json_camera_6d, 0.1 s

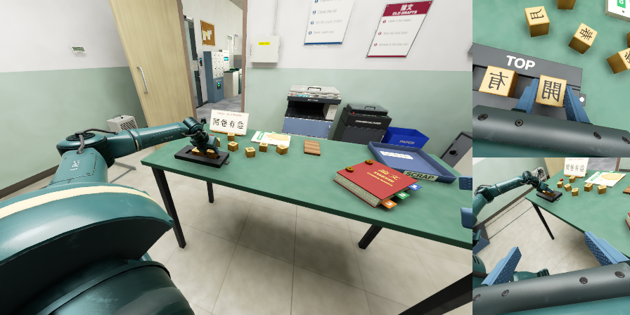R 302 51 198, -58 4 81, 79 -23 57, 110. L -118 -34 773, 21 37 90, 94 18 -29, 42. Base. Camera 442, 0 -85 -53
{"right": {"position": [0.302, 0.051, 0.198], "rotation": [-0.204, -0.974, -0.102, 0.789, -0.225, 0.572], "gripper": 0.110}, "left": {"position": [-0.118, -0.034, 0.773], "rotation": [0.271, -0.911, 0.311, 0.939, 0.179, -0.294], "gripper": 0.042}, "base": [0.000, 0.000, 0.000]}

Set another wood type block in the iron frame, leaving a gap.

{"right": {"position": [0.302, 0.051, 0.198], "rotation": [-0.204, -0.974, -0.102, 0.789, -0.225, 0.572], "gripper": 0.110}, "left": {"position": [-0.118, -0.024, 0.779], "rotation": [0.271, -0.911, 0.310, 0.939, 0.180, -0.294], "gripper": 0.032}, "base": [0.000, 0.000, 0.000]}
